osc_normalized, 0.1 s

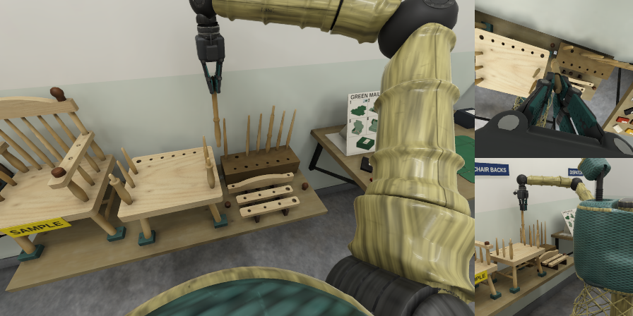R 737 -214 534, 0 -1 -100, -17 -99 1, 10. Base. Head -24 43. Camera 126 -34 780, 67 -29 -68, -40 -92 0

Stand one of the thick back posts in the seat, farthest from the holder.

[0.014, 0.131, 0.055, 0.000, 0.000, 0.000, 0.99, 0.000, 0.000, 0.000, 0.000, 0.000]
